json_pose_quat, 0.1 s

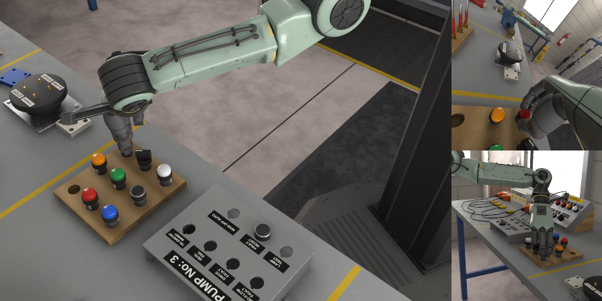R 677 -151 54, 0 0 -100, -13 -99 0, 22, tips 20 35 149, 31 75 150, 9 75 150, -14 49 75. Camera 772 553 723, -29 -64 -72, -91 41 0
{"arm": {"position": [0.677, -0.151, 0.054], "rotation": [0.000, 0.998, -0.064, 0.001], "gripper": 0.022, "thumb": [0.020, 0.035, 0.149], "index": [0.031, 0.075, 0.150], "middle": [0.009, 0.075, 0.150], "ring": [-0.014, 0.049, 0.075]}}

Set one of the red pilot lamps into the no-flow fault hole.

{"arm": {"gripper": 0.007, "thumb": [0.020, 0.041, 0.147], "index": [0.031, 0.072, 0.149], "middle": [0.008, 0.072, 0.149], "ring": [-0.014, 0.050, 0.072]}}
